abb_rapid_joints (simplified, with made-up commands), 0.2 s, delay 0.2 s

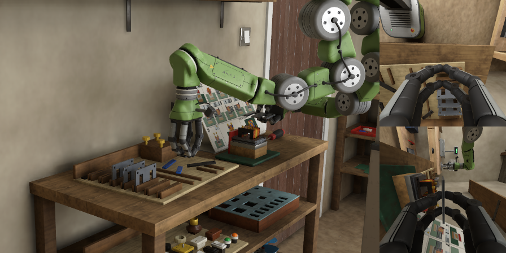R joints 22 -20 46 61 143 -145 -36, 408 -76 146, 1 100 -5, 1 5 100, 0, tips 19 -5 145, 18 8 145, -18 8 146, -18 -6 146. L joints 50 -24 85 52 62 -150 -78, 332 496 136, -1 0 -100, 0 100 0, 0, tips 18 7 146, 18 -6 146, -18 -7 146, -18 6 146. Torso joints 767. Base. Camera -532 1642 536, 58 -78 -22, -80 -60 2
T_ROB_R: MoveAbsJ [21.7,-20.4,46.4,61.3,143.5,-144.6,-36.3], v10, fine, tool0;
T_ROB_R: g_MoveTo 0.0;
T_ROB_R: Set_thumb [18.6,-5.5,145.4];
T_ROB_R: Set_index [18.4,8.4,145.5];
T_ROB_R: Set_middle [-18.4,8.0,145.7];
T_ROB_R: Set_ring [-18.4,-6.0,145.7];
T_ROB_L: MoveAbsJ [49.9,-24.0,85.5,51.9,61.9,-150.3,-78.0], v10, fine, tool0;
T_ROB_L: g_MoveTo 0.0;
T_ROB_L: Set_thumb [18.5,6.6,146.1];
T_ROB_L: Set_index [18.4,-6.3,146.3];
T_ROB_L: Set_middle [-18.4,-6.6,145.8];
T_ROB_L: Set_ring [-18.4,6.4,145.9];
Set_torso [766.6];
Set_base [0.0,0.0,0.0];

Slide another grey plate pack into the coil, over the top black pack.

T_ROB_R: MoveAbsJ [24.7,-13.0,39.1,52.3,144.3,-150.7,-41.4], v200, fine, tool0;
T_ROB_R: Set_thumb [18.5,21.6,127.4];
T_ROB_R: Set_index [18.4,-33.4,113.5];
T_ROB_R: Set_middle [-18.4,-33.6,113.0];
T_ROB_R: Set_ring [-18.4,34.1,114.7];
T_ROB_L: Set_thumb [18.5,4.0,145.1];
T_ROB_L: Set_index [18.4,-3.3,145.3];
T_ROB_L: Set_middle [-18.4,-3.2,144.1];
T_ROB_L: Set_ring [-18.4,3.4,144.0];
Set_base [0.0,-0.1,0.0];
